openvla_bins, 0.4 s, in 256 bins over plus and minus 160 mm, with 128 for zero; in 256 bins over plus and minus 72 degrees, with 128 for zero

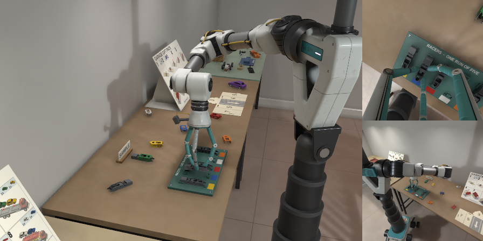R 59 160 1355, -2 98 22, 28 -20 94, 27, tips 0 -17 200, 18 12 199, -17 12 199. Base. Camera 746, 3 -91 -41

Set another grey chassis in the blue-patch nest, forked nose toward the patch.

128 130 130 128 128 128 18 128 128 128 128 128 128 128 128 128 128 128 128
